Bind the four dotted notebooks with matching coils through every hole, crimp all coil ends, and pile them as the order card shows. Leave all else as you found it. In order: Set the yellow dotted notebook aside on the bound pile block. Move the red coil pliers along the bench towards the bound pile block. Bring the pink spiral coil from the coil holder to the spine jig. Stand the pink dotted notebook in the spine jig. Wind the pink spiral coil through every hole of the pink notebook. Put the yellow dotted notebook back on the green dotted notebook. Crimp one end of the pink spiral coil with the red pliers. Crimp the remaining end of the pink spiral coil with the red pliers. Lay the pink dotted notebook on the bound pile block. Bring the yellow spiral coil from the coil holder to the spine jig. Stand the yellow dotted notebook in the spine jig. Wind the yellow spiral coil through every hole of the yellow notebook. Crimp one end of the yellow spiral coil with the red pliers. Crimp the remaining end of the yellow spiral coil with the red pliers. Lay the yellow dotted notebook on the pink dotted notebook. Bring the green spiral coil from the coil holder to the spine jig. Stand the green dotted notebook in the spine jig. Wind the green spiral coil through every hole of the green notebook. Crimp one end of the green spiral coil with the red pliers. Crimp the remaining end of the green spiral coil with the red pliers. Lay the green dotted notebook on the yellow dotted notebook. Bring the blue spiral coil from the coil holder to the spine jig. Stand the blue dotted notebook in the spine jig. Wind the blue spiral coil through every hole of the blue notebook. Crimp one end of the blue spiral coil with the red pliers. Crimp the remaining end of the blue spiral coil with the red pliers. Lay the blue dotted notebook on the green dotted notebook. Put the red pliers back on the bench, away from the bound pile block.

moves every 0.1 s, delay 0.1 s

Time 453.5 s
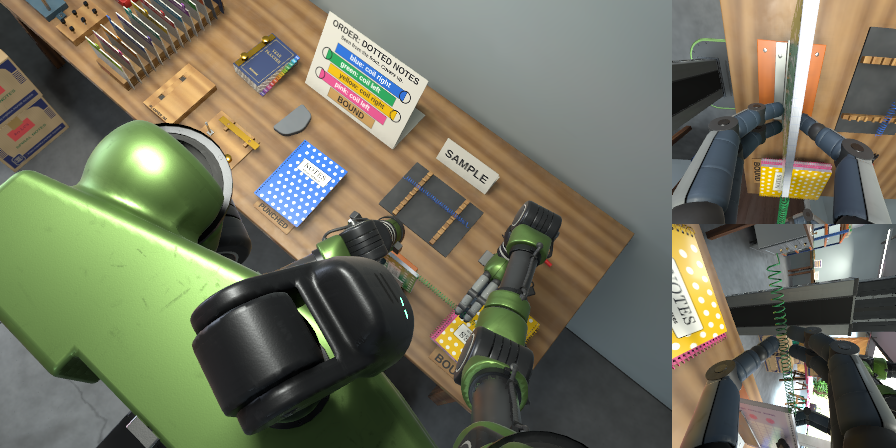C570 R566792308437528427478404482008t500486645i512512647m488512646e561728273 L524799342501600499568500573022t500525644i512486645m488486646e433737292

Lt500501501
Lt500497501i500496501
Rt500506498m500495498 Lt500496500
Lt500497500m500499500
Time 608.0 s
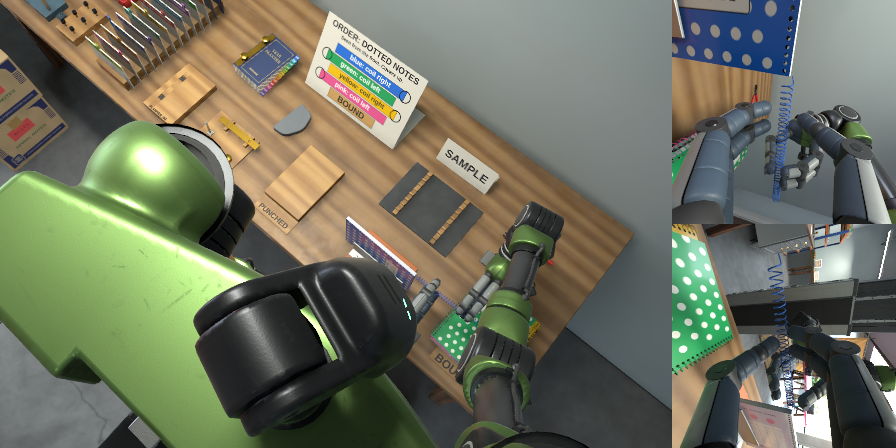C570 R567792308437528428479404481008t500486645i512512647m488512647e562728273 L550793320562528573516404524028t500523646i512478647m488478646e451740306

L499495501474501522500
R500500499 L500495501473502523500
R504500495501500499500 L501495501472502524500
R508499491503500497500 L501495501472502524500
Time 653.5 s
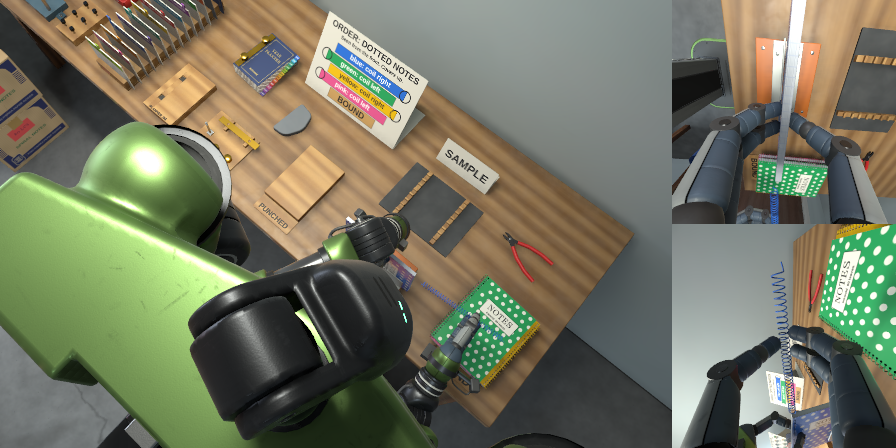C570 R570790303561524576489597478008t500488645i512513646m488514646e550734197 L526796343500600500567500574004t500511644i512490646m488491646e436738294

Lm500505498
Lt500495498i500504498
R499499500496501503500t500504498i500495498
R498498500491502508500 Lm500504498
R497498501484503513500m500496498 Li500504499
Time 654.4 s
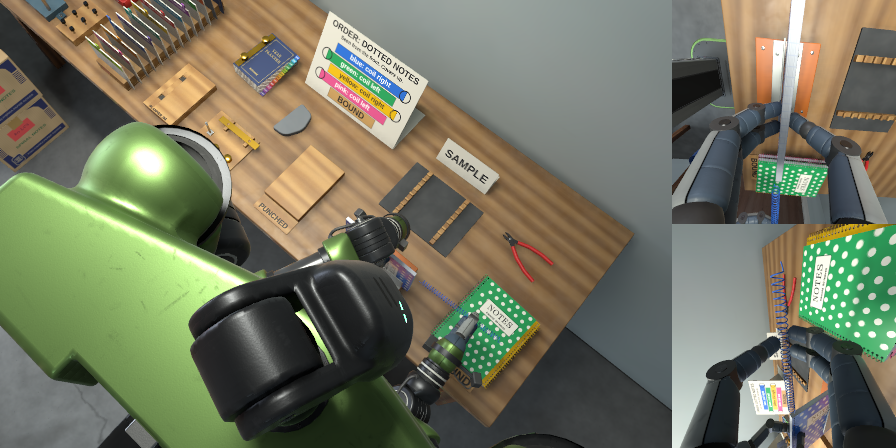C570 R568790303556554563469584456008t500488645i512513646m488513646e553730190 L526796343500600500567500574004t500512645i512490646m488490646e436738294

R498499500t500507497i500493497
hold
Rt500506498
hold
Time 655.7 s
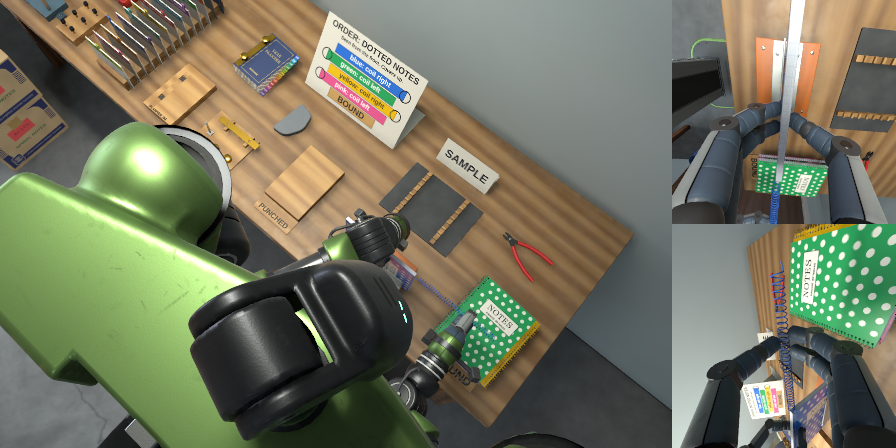C570 R566790304554558561464581454008t500488645i512513646m488513646e555731191 L526796343500600500567500574004t500512645i512490646m488490646e436738294

R496499502
R498499502
R499500502
R499500502
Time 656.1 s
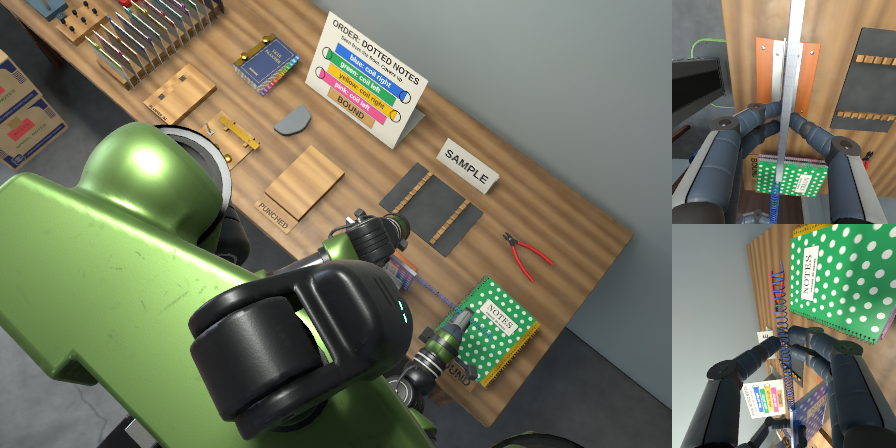C570 R565790305554558561464581454008t500488645i512513646m488513646e555731192 L526796343500600500567500574004t500512645i512490646m488490646e436738294

R499500502
hold
R499500502
Li500505498
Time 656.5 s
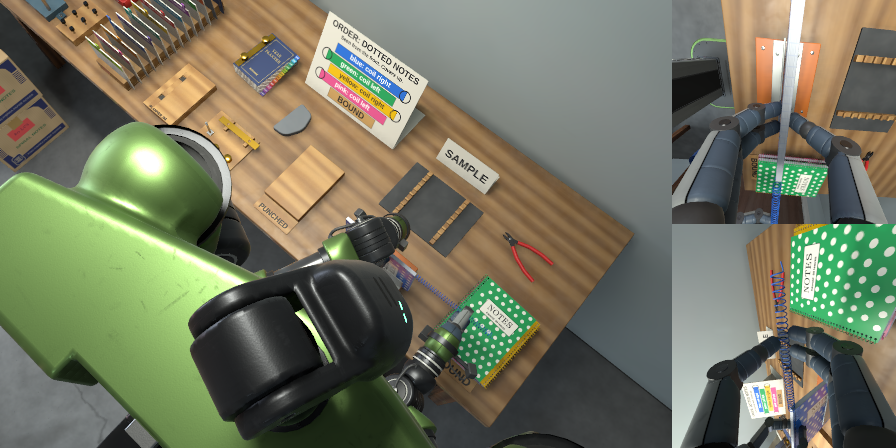C570 R565790306554559561464581453008t500488645i512513646m488513646e555731192 L526796343500600500567500574004t500512645i512490646m488490646e436738294

hold
R498499501
R498499501
hold
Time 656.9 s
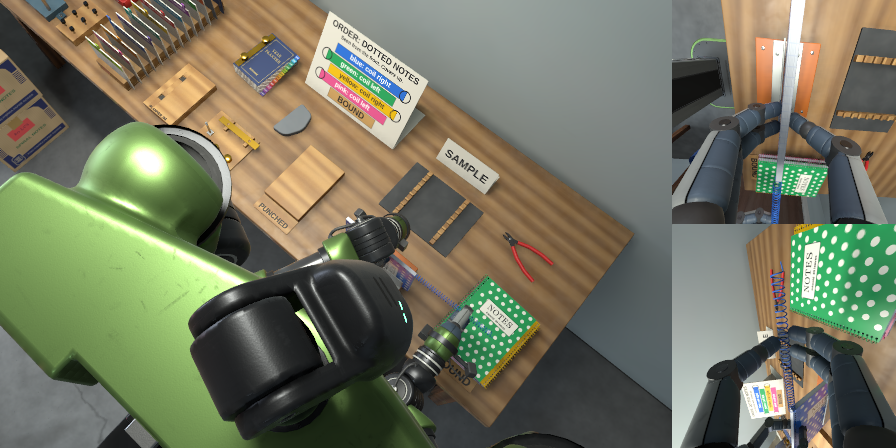C570 R565790306554559561464581453008t500488645i512513646m488513646e555731193 L526796343500600500567500574004t500512645i512490646m488490646e436738294

R498500501
R498500501
R498500501
R499500500
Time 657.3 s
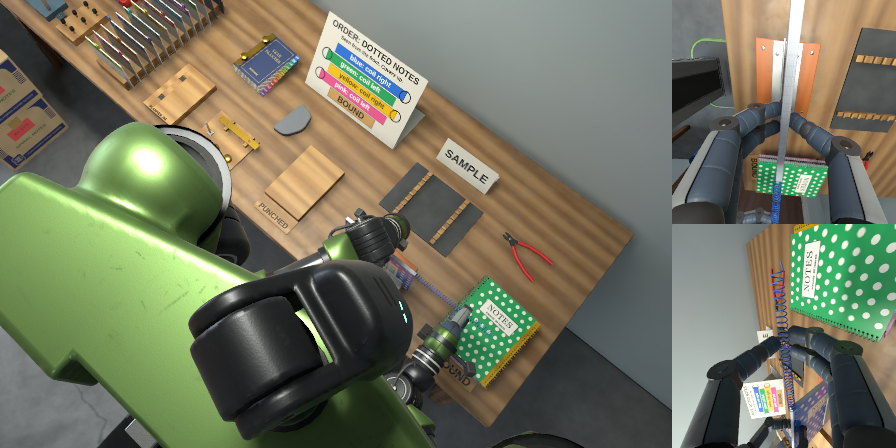C570 R565791307554558561464581454008t500488645i512513646m488513646e555732193 L526796343500600500567500574004t500512645i512490646m488490646e436738294

hold
hold
R500499500
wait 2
R499499500499500501500
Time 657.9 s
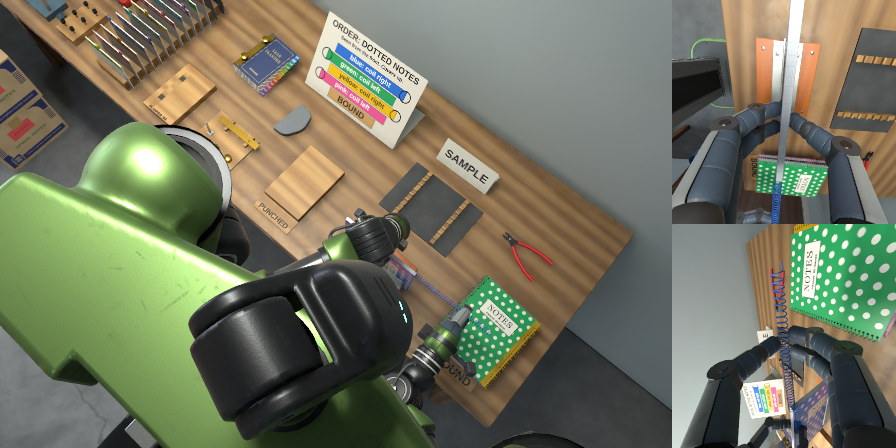C570 R565790307554559561464581454008t500488645i512513646m488513646e554731193 L526796343500600500567500574004t500512645i512490646m488490646e436738294

R500499500495500506500
R500498501489501511500
R501497501485501515500
R500497502482501516500
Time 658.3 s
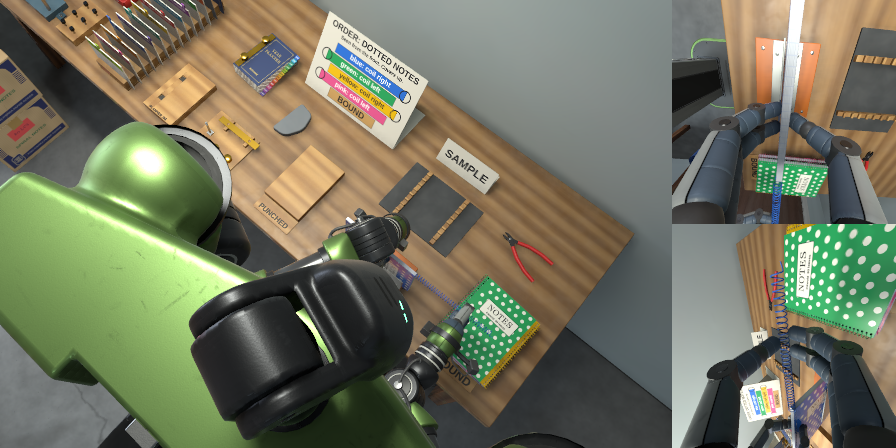C570 R565790307548569554456572446008t500488645i512513646m488513646e552731191 L526796343500600500567500574004t500512645i512490646m488490646e436738294

R501497502482501516500
R501497502482501516500
R501497503482500516500
R501497503482500516500
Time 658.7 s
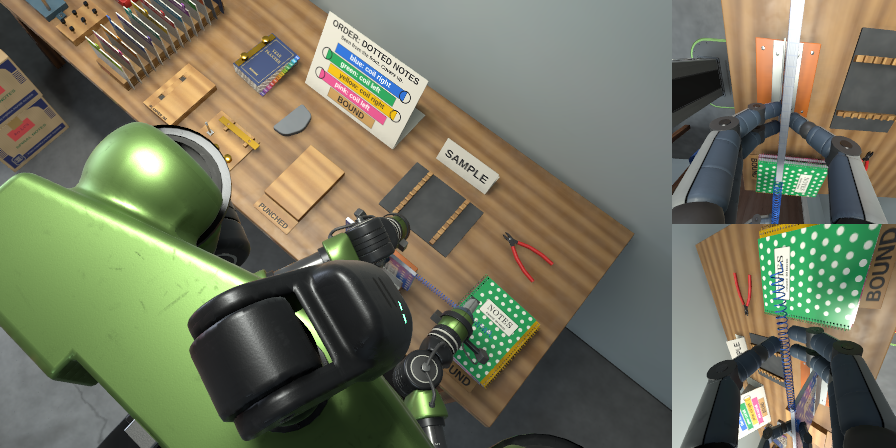C570 R565790307534587537444550434008t500488645i512513646m488513646e544732191 L526796343500600500567500574004t500512645i512490646m488490646e436738294

R501498503482500516500
R501498503482501516500
R501499503482501516500
R501499503482500516500
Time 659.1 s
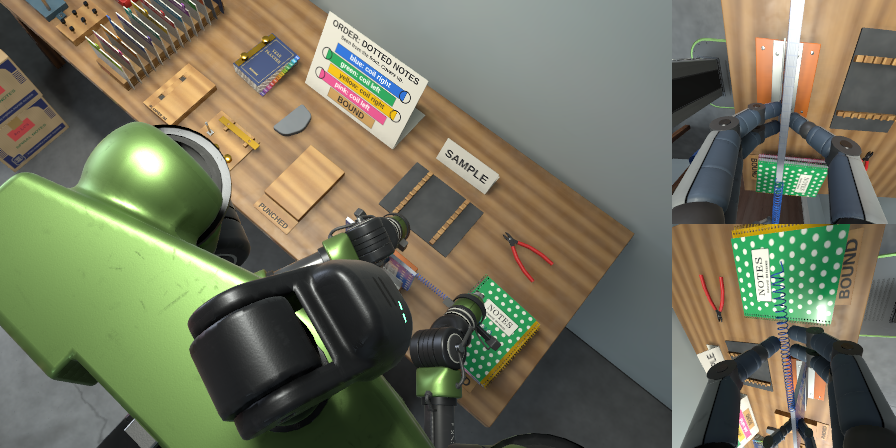C570 R566790308518597517436525427008t500488645i512513646m488513646e538735199 L526796343500600500567500574004t500512645i512490646m488490646e436738294

R501500502482500516500
R501499502482500516500
R501500503482500516500
R501500503482501516500
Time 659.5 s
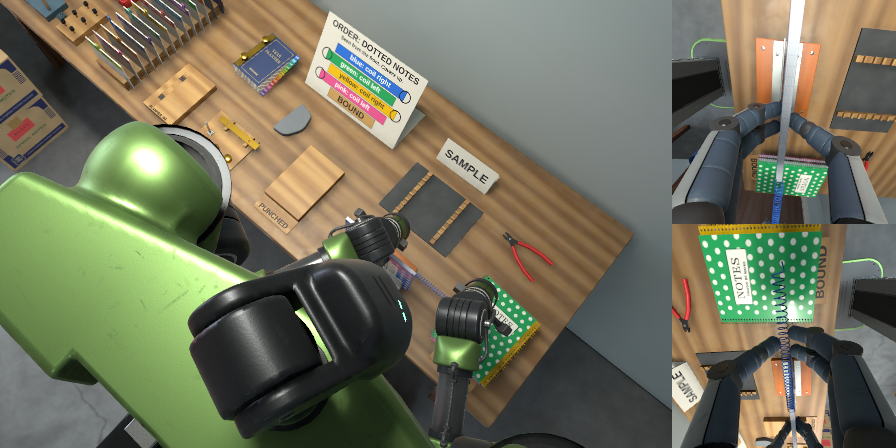C570 R566790308499600497434497425008t500488645i512513646m488513646e536739212 L526796343500600500567500574004t500512645i512490646m488490646e436738294

R501500503482501515500
R502500502481501515500 Li500506498m500505499
R502500502481500516500
R502501502481501516500
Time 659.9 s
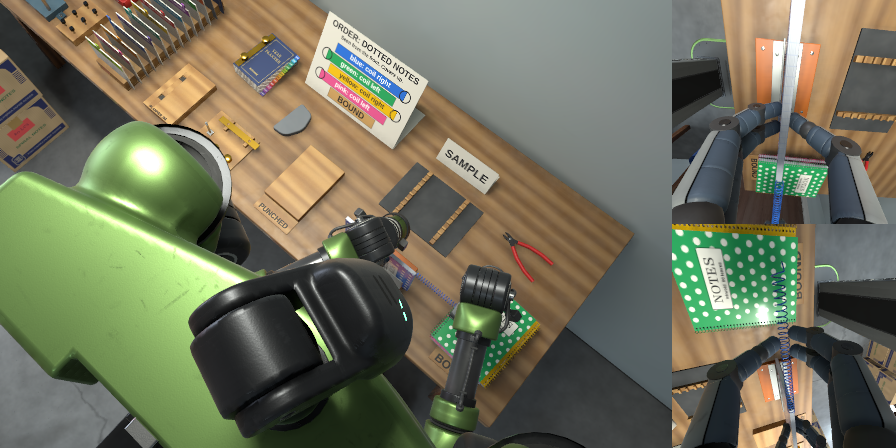C570 R566790308482595476437470429008t500488645i512513646m488513646e539741227 L526796343500600500567500574004t500512645i512490646m488490646e436738294

R501501502482501516500
R501501502482501515500 Lt500496499i500505498m500504499
R501501502482501515500
R501502502482501515500 Lt500497499i500504498m500503499
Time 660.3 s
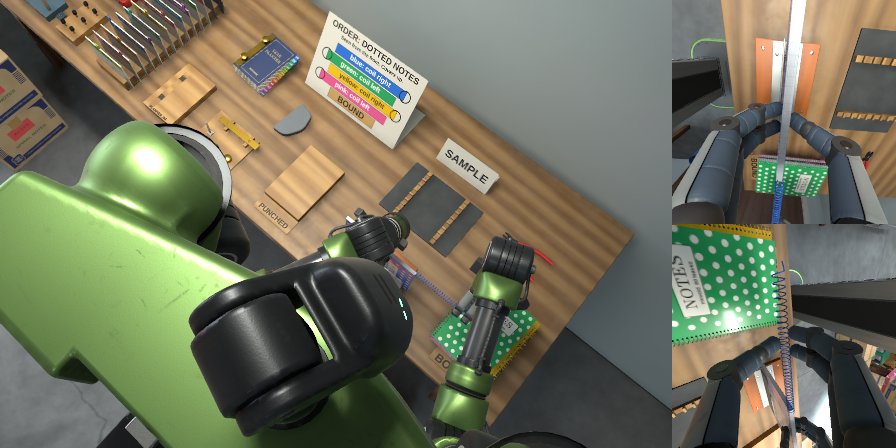C570 R566791309465583457444444439008t500488645i512513646m488513646e545740242 L526796343500600500567500574005t500512645i512491646m488491647e436738294

R501502501482501516500
R501502501482501516500 Lt500497499i500503498m500502499
R501502501482501516500
R501502501482501515500 Li500503499
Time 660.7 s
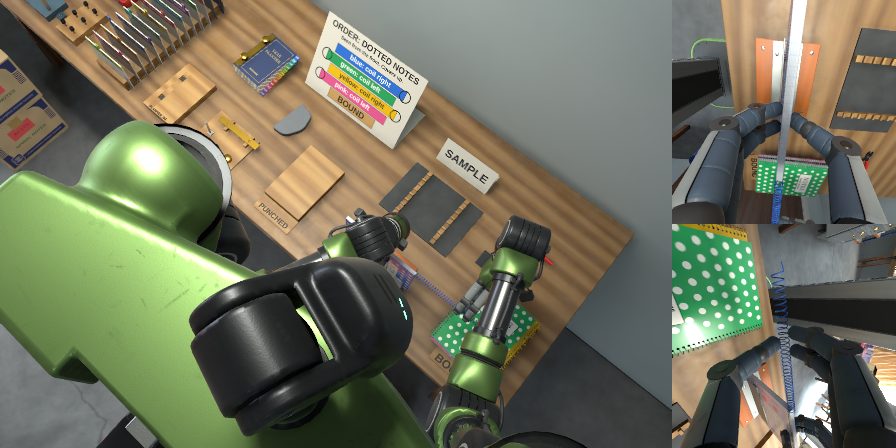C570 R567791309451564441456423453008t500488645i512513646m488513646e551737255 L526796343500600500567500574005t500512645i512490646m488490647e436738294

R501503501482501515500 Lm500503499
R501503501482501515500 Lt500496499i500504499
R500503500482501515500 Lm500504498
R500502500483501514500
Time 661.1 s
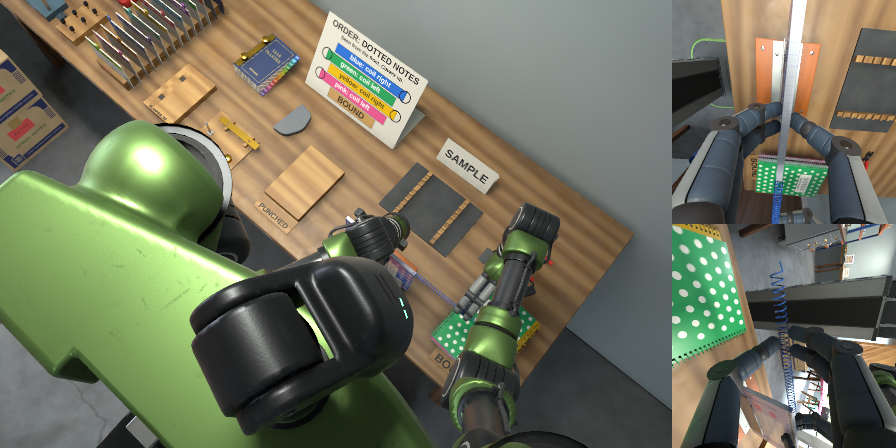C570 R567792309441540431471409472008t500488645i512513646m488513646e558732268 L526796343500600500567500574005t500512645i512491646m488490646e435738293

R500501499489500510500
Lm500503499
R499500499499500502500 Lt500497499
Li500503499
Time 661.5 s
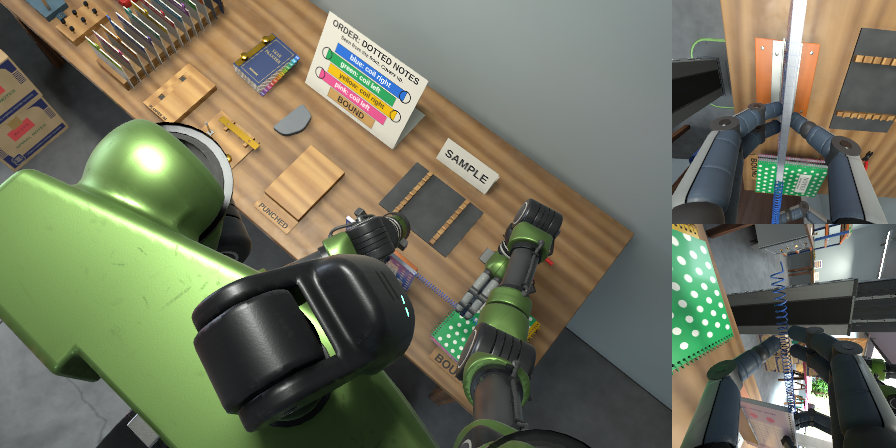C570 R567792309437528427479404482008t500488645i512513646m488513646e562727274 L526796343500600500567500574005t500512645i512491646m488491646e435738293

hold
hold
Lt500498499i500502499m500501499
Lt500501500i500501500m500501500
Lt500502500i500498500m500498500
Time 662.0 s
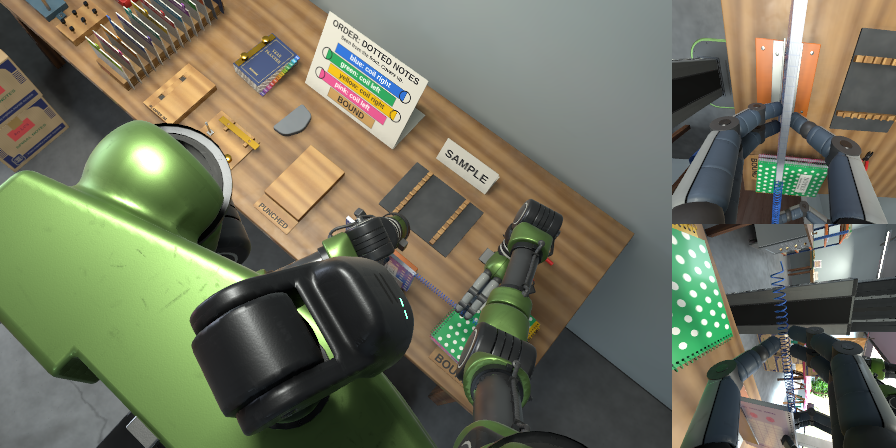C570 R567792309437528427479404482008t500488645i512513646m488513646e562727275 L526796343500600500567500574006t500513645i512490646m488490646e435738293

Lt500503500i500497500m500497500
Lt500504500i500495500m500496500
Lt500508500i500491500m500491500
Li500491500m500490500
Lt500505500
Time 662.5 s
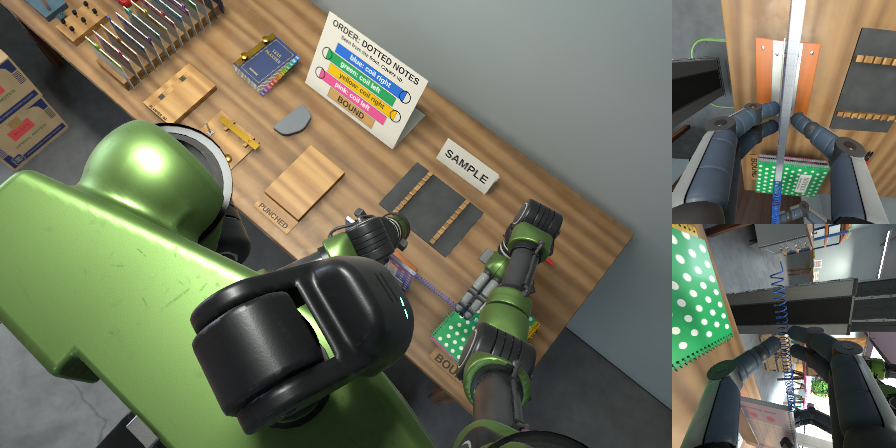C570 R567792309437528427479404482008t500488645i512513646m488513646e562727275 L526796343500600500567500574018t500519645i512484646m488484646e435738294

hold
Lt500501500i500498500
L504497495
L514493486
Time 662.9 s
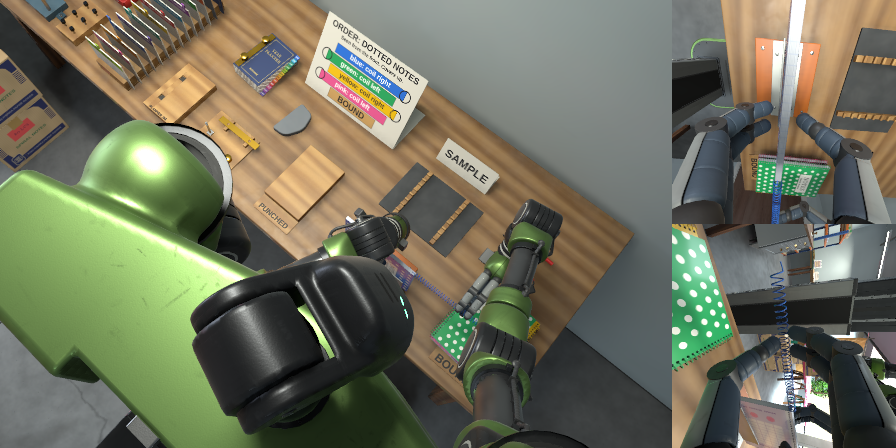C570 R567792309437528427479404482008t500488645i512513646m488513646e562727275 L526796343500600500567500574027t500523645i512479646m488478646e435738294

L526488476
L537485466500500499500
R500499499 L543487460501499498500
R501499498 L547492456502498495500
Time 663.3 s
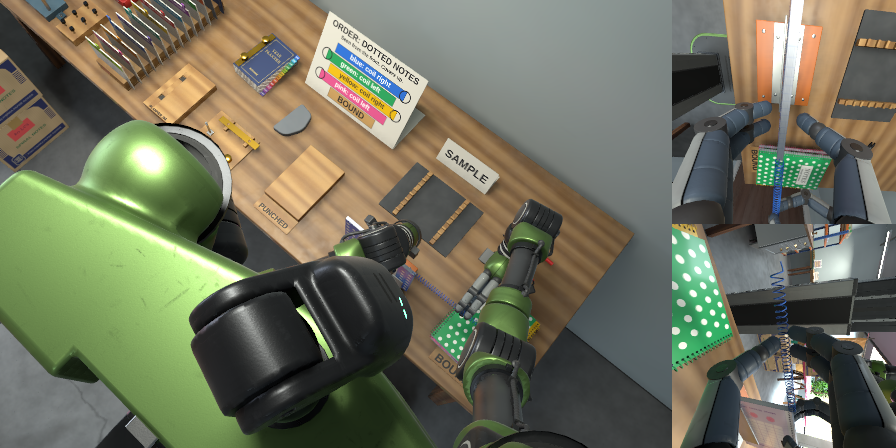C570 R567792309437528427479404482008t500488645i512513646m488513646e562727275 L534792335500600500567500574028t500523645i512479646m488478646e440739299

R501499497 L540497460507497490500
R502500497i500496499m500494498 L526500471514497484500
R501500497 L511501481521498479500
R501499497 L502502489525499477500
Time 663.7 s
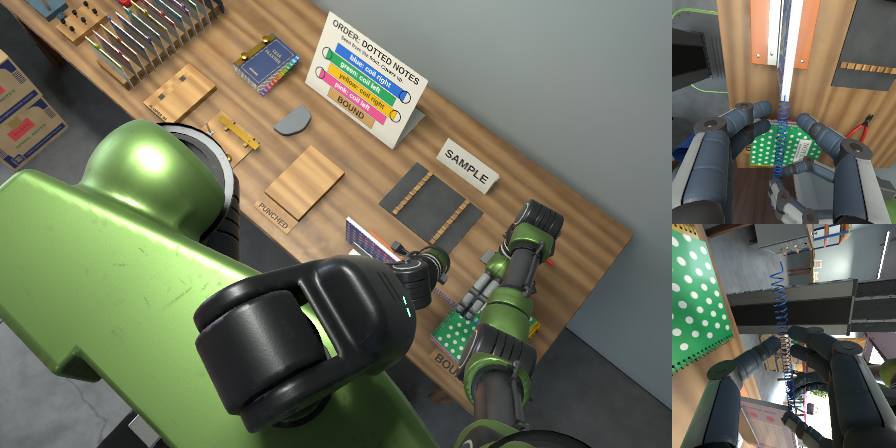C570 R568792309437527427479404482008t500488645i512513646m488513646e562727274 L547791324512599511563484576028t500523645i512479646m488478646e442739304

L499502493527500476500
L499502495527500476500
L500502495528500476500
L500502495528499475500
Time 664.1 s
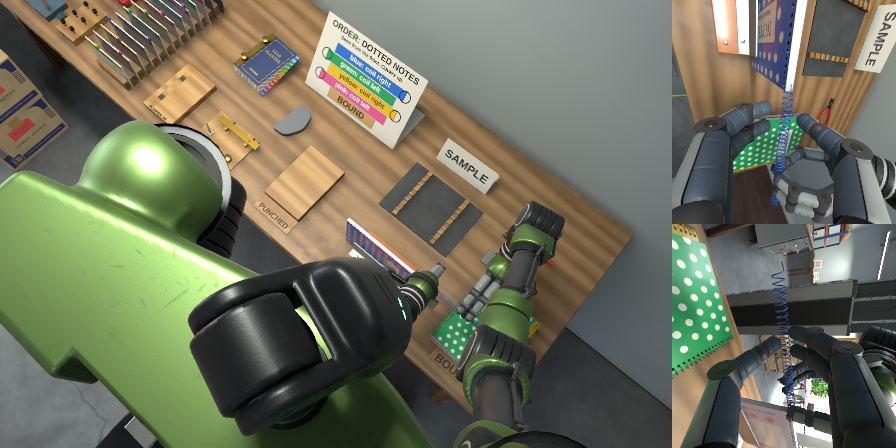C570 R568791308437528427479404482008t500488645i512513646m488513646e562728274 L548792322536584540554447565028t500523645i512479646m488478646e436738309

Rt500505498 L501502495528499475500
L501502495527499475500
L501502495527500476500
L500502495527500476500
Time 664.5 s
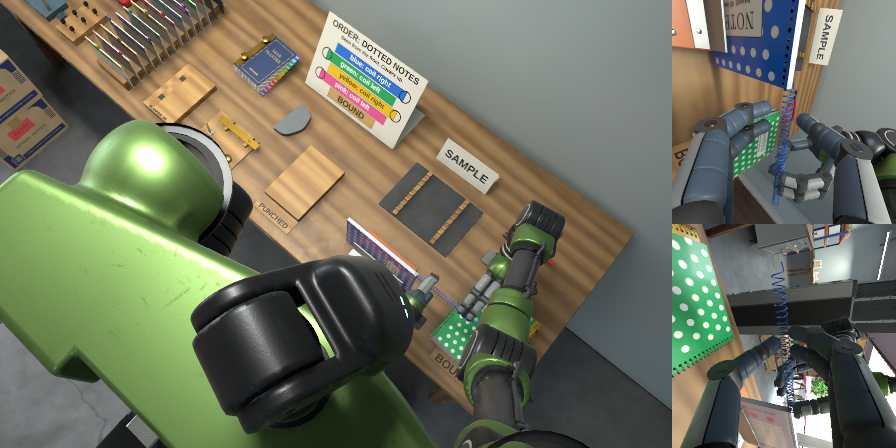C570 R568792308437528427479404482008t500488645i512513646m488513646e562728274 L548792322555555563533416543028t500523645i512479646m488478646e442739310

L500502495525500478500
L500502496522499481500
L500501497515499487500
L500501498509499493500
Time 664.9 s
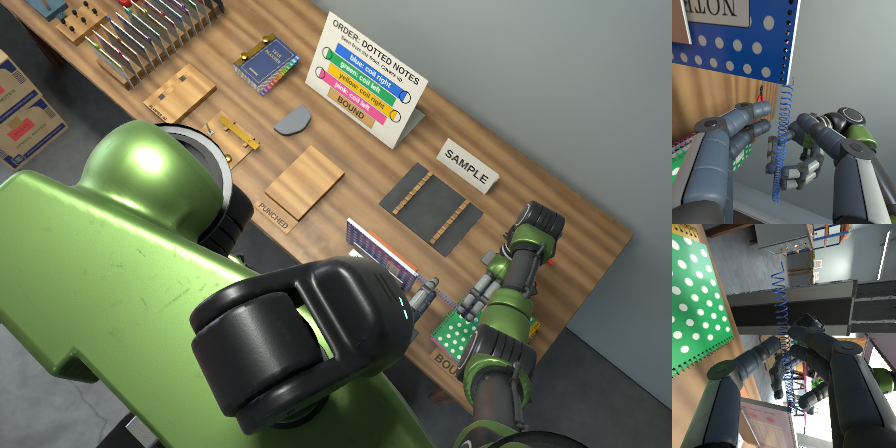C570 R568792308437528427479404481008t500488645i512513646m488513646e562728274 L549792321564520574510402517028t500523645i512479646m488478646e455741304

hold
hold
hold
hold
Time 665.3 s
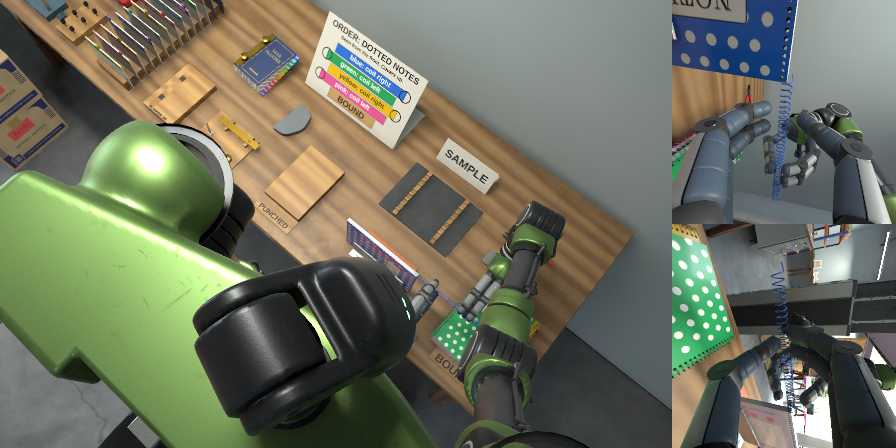C570 R568792308437528427479404481008t500488645i512513646m488513646e562728274 L549792320564513575506401512028t500523645i512479646m488478646e458741303

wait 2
L500499499500502500500
L501499498500503500500t500496500i500503500m500504500
Lt500490500i500510500m500510500
Lt500494498i500503499m500504499
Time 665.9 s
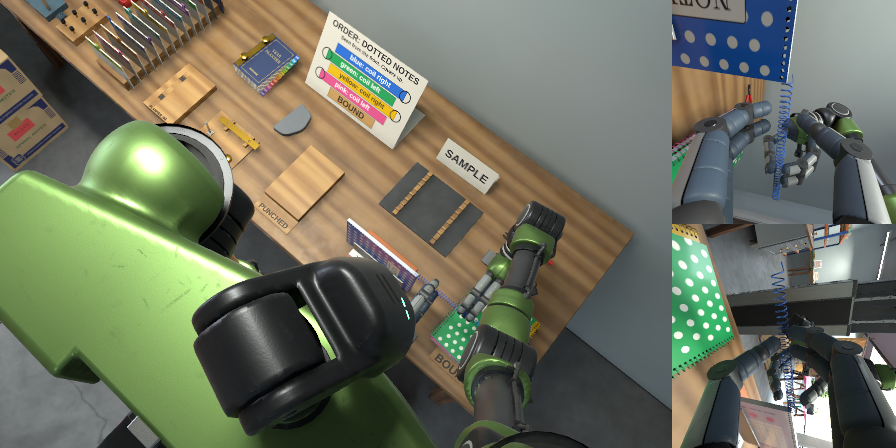C570 R568792308437528427479404481008t500488645i512513646m488513646e562728274 L549792320566514574507401512025t500521645i512480646m488479646e457741303

Lt500498500i500501500m500502500
L500500499t500497500i500504500m500504500
Lt500498501i500503501m500503501
Lt500497501m500504501
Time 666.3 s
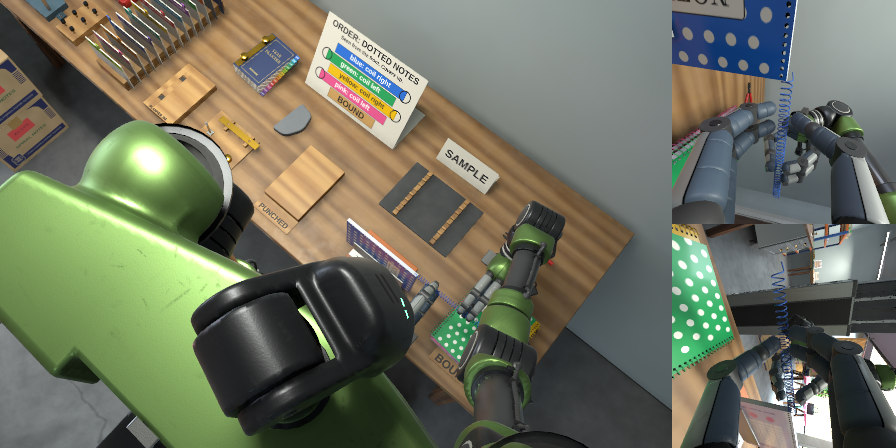C570 R568792308437528427479404481008t500488645i512513646m488513646e562728274 L549792320566514574507401512014t500515645i512485646m488485646e457741303

L499499499t500497499m500502499
Lt500492497i500505498m500506498
Lt500490495i500507497m500508496
Lt500492496i500506497m500507497
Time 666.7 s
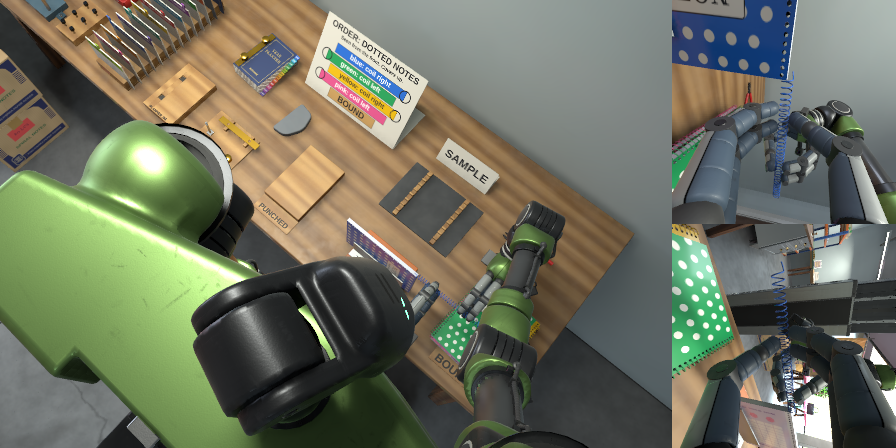C570 R568792308437528427479404481008t500488645i512513646m488513646e562728274 L549792320566514574507401512009t500513645i512487646m488487647e457741303

Lt500492497i500507498m500508497
Lt500491497i500507498
Lt500490496i500508497m500509496
Lm500509497
Li500508497
Lt500491496
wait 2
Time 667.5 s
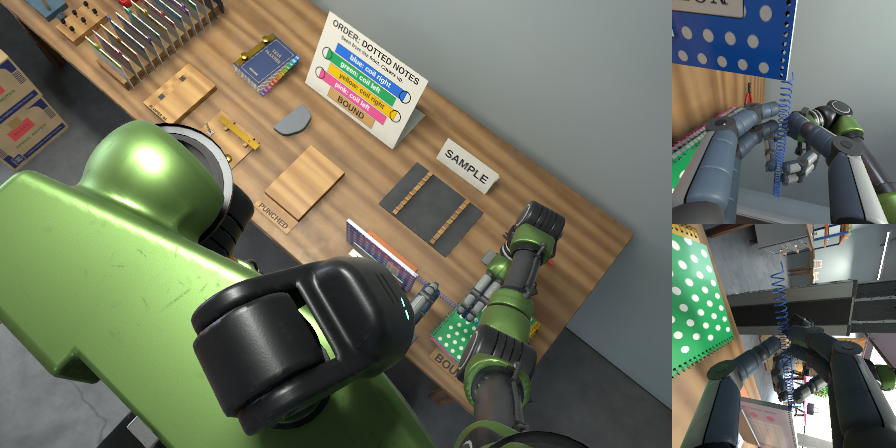C570 R568792308437528427479404481008t500488645i512513646m488513646e562728274 L549792320566514574507401512008t500512644i512487646m488487646e457741303

Rt500502499i500498499m500497499 Lt500492497i500507498m500508497
Rt500499500i500499500m500499500
Rt500499500i500502500m500502500
Rt500497500i500503500m500503500
Rt500496500i500504500m500504500
Rt500493500i500506500m500506500
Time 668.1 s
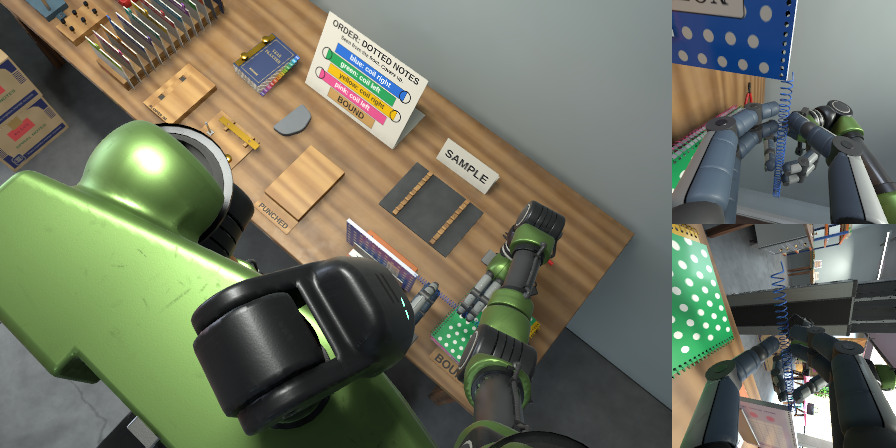C570 R568792308437528427479404481013t500485645i512515646m488515646e562728274 L549792320566514574507401512008t500512644i512487646m488487646e457741303

Rt500494500
Rt500495500 Lt500493498i500506498m500507498
hold
hold
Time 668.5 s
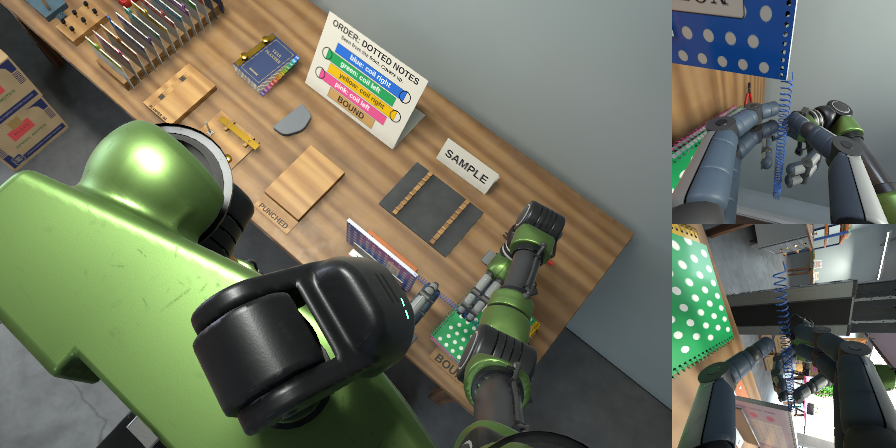C570 R568792308437528427479404482024t500479645i512521646m488521646e562728274 L549792320566514574507401512008t500512645i512487646m488487646e457741303

R500499498503500497500 L500499500495500505500
R501499497508500493500 L500498501486500513500t500494498i500505498m500506498
R501498495514500488500 L500496501477500522500t500495498m500505498
R501497493520499482500 L499494501471501527500t500496498i500504498
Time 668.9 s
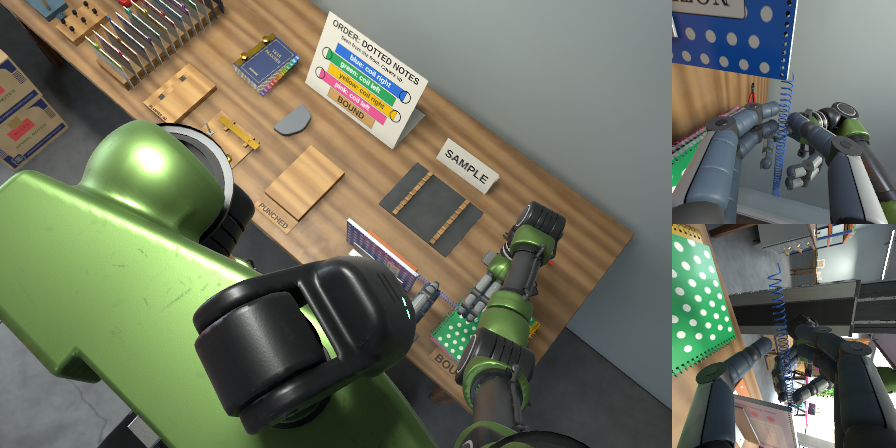C570 R568792308438534429475406477026t500478645i512521646m488521646e560731269 L550793320564526572515403521008t500513645i512487646m488487647e449740307

R501497491525499478500 L500494501468501529500
R501497490527499476500 L501493501467501530500
R502497490529500476500 L503493501466501530500t500494498
R502496490529500475500 L503494501466501530500t500493497i500505498m500507497
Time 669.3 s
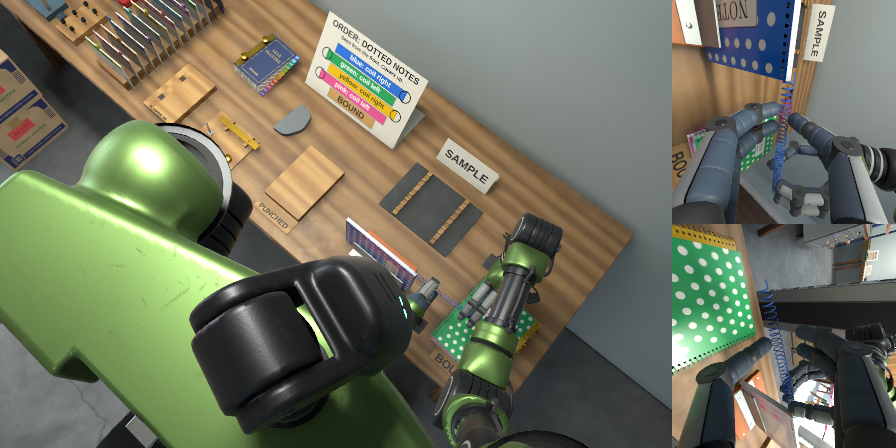C570 R569792306451566443454425452026t500478645i512521646m488521646e549739249 L549792321548569555545428553009t500513645i512487646m488487647e438739310

R503497490529500475500 L504495502466502530500t500492497i500506498
R502497490529499475500 L504496502466502530500
R502498490528499476500 L505497502466502530500t500492497i500507498m500507497
R502498490527499476500 L504498502466501531500
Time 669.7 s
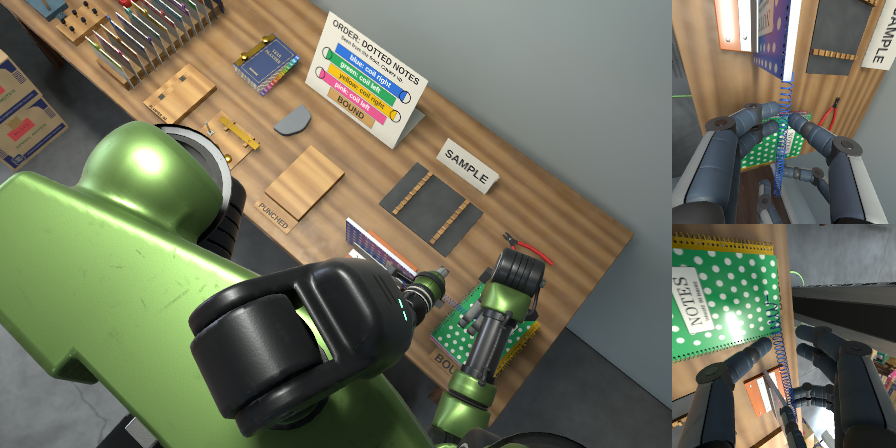C570 R571792304475592470438461432026t500478645i512521646m488521646e538741226 L550792322519596521563472573008t500513645i512487646m488488646e445740304

R502500491525500478500 L504499502467501531500
R502505493519500484500 L504500503466501531500
R503510496513499490500 L504501503466501531500
R504516498507499495500 L504501504466501531500
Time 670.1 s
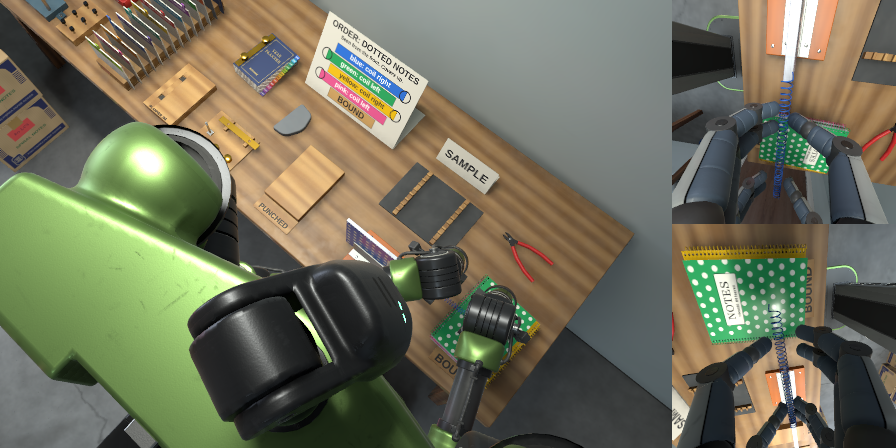C570 R572793301497600496433495426026t500478645i512521646m488521646e532738209 L550792322484597482564524573008t500513645i512487646m488488646e467740305

R505517499t500504500i500495500m500495500 L503502504466501531500
R503512500 L503502504466501531500
Rt500504500 L502503503468500529500
Rt500504500i500495500m500495500 L501502502472500525500
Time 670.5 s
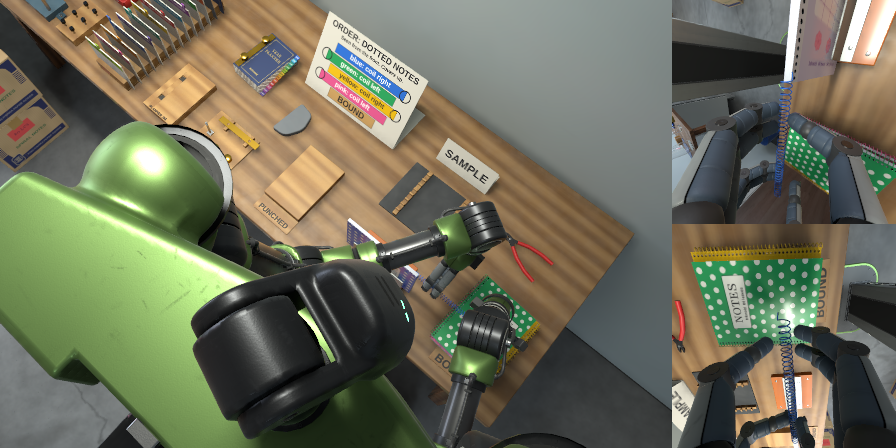C570 R574798301500600500433500425019t500481645i512517646m488517647e532737207 L551793322452571448547571553008t500513645i512487646m488488646e491733315

Rt500504500i500495500m500495500 L499502501477500522500
Rt500504500m500495500 L499502500480500519500
Rt500504500i500495500m500495500 L498501500486500514500
R499500499t500504500i500495500m500495500 Lt500494498i500506498m500506498
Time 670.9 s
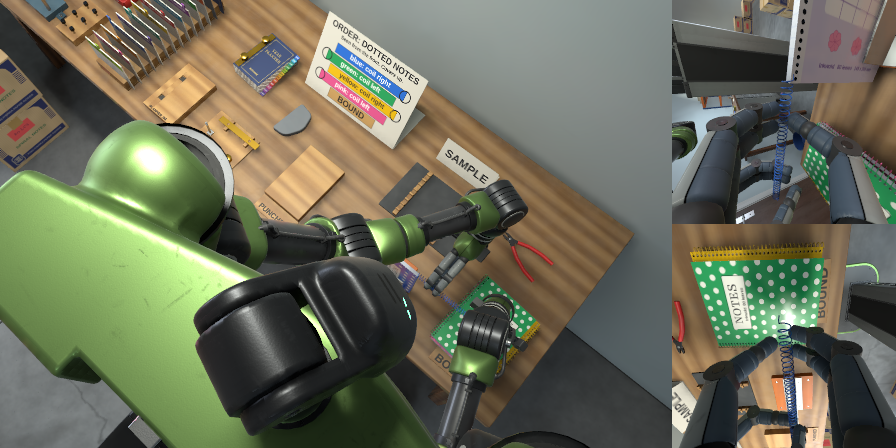C570 R574798301500600500433500425010t500485645i512512646m488512647e531737207 L552793322438539432526592530008t500513645i512488646m488488646e509722325

Rt500504500i500495500m500495500 Lt500497499i500502499m500503499
Rt500504500i500495500m500495500 Lt500501500i500499500m500499500
Rt500504500i500495500m500495500 Lt500502500i500498500m500498500
Rt500505500 L498500499500500500500t500503500i500497500m500497500
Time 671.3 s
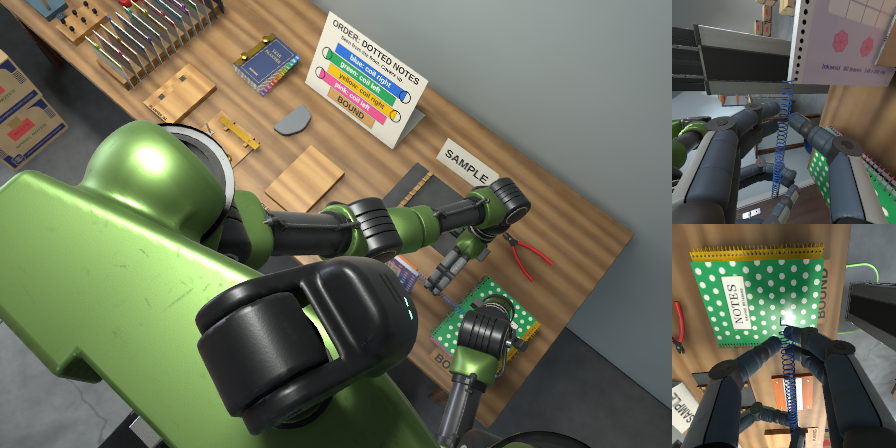C570 R574798301500600500433500425000t500490645i512507647m488507647e531737207 L551792322436534431522594526010t500514645i512487646m488487647e511720326

Rt500501500i500499500m500499500 Lt500504500i500496500m500496500
Rt500507497i500494497m500494497 Lt500506500i500494500m500494500
Rt500514492i500488494m500488494 Li500495500
Rt500522487i500482490m500482490 Lt500504500i500496500m500496500
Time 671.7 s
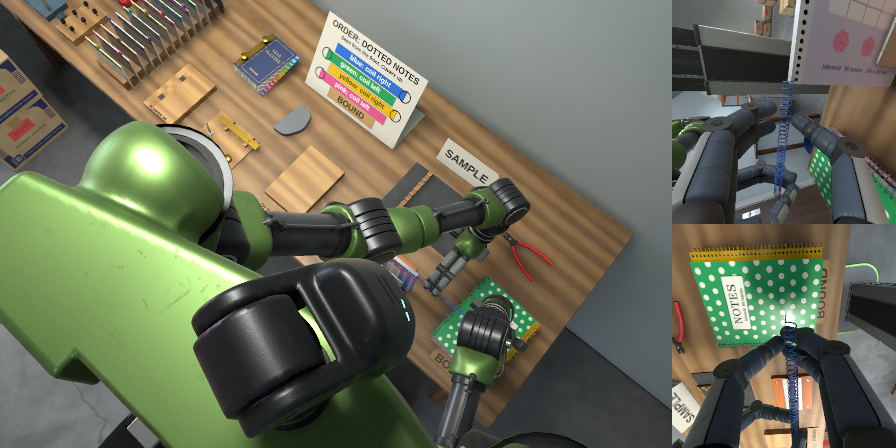C570 R574798301500600500433500425000t500494644i512503646m488503646e531737207 L551793322436534431522594526020t500519645i512482646m488482646e511720326

Rt500517491i500486493m500486493
Rt500509496i500492497m500492497
Rt500511495i500490496m500490496 L499499499505500496500
Rt500518490i500485492m500485492 L499498499511500490500
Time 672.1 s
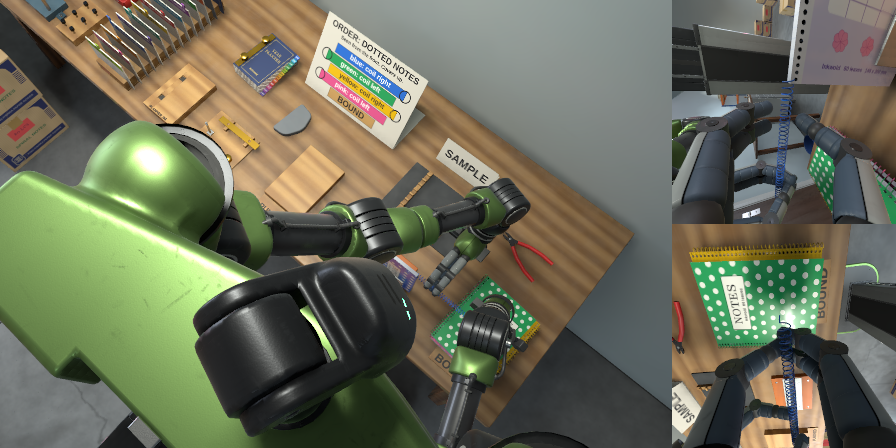C570 R574798301500600500433500425000t500497643i512501645m488501645e531737207 L551793322436534431522594526026t500522645i512479646m488479647e510721326

Rt500518489i500484491m500484491 L498497498516500485500
Rt500517490i500486492m500486492 L496496498519500482500
L496495497524500477500
Rt500517490i500485492m500485492 L496495496529500473500
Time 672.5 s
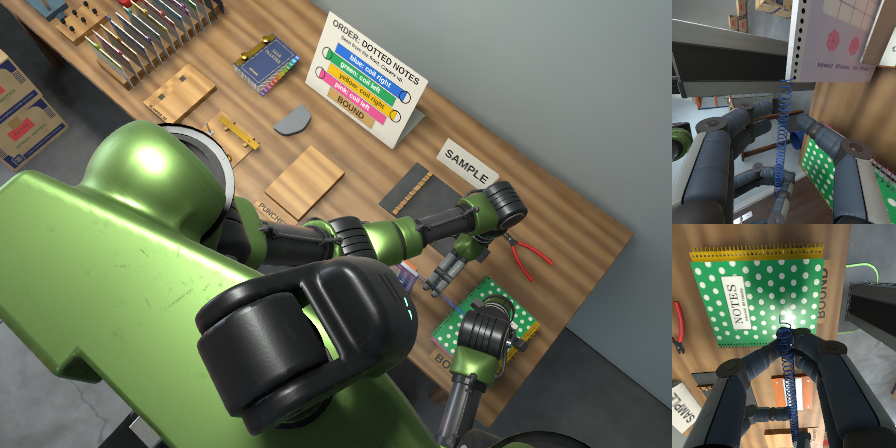C570 R574798301500600500433500425000t500498643i512501645m488501645e531737207 L551793322444556439537583542026t500522645i512479646m488479647e494732317

L496494496532500470500
L496494496533500470500
Ri500486492m500486492 L496495496533500470500
L495496495533500469500
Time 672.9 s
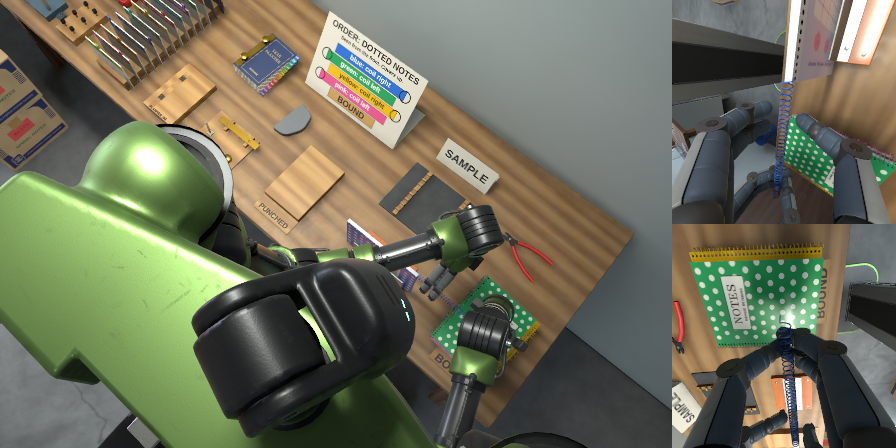C570 R574798301500600500433500425000t500498643i512501645m488500645e531737207 L551792322468589467559546567026t500522645i512479646m488479647e472739307

L495497495534500469500
L495498495534500469500
L495499495534500469500
L495500495533500469500
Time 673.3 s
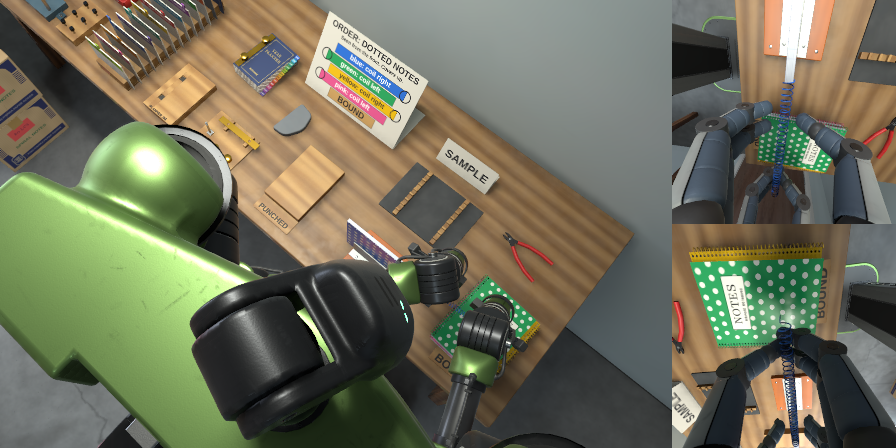C570 R574798301500600500433500425000t500498643i512501645m488500645e531737208 L550792321502600505566495575026t500522645i512479646m488479647e449740303

L495501495533501469500
L496502495534501469500
L497503495534501469500
L498503495534501468500
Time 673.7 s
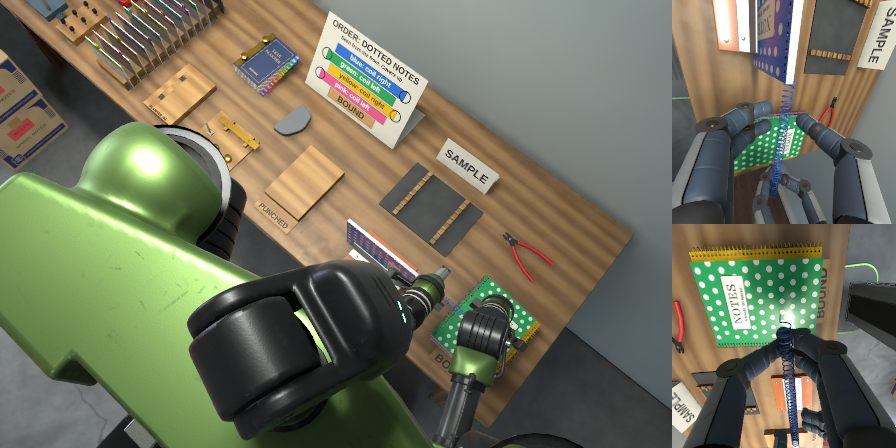C570 R574798301500600500433500425000t500498643i512501645m488500645e531737207 L549792321535584542555446563026t500522645i512479646m488479647e438739309

L499503496534501468500
L499503496534501469500
L500503496532501470500
L499503496530501472500
